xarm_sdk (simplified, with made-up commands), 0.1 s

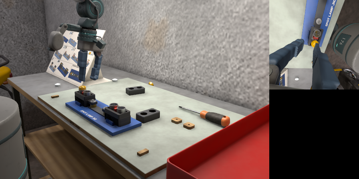R 411 -24 121, -17 0 -99, -98 12 17, 32. Base. Camera -69 -811 362, 65 69 -30, 73 -68 0
arm.set_servo_cartesian([411.3, -24.1, 120.9, 170.1, -1.0, -96.6])
arm.set_gripper_position(304)
base.move(0.0, 0.0, 0.0)

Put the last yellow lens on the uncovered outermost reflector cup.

arm.set_servo_cartesian([459.2, -20.6, 127.2, 172.3, -2.1, -105.9])
base.move(0.0, -0.1, 0.0)
